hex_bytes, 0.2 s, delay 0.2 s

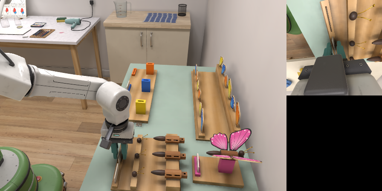R -86 600 544, 0 100 0, 100 0 -9, 20. Base. Camera 638, -1 56 83, 100 2 0

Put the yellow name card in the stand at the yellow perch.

7F9802806800800800FFF800800800
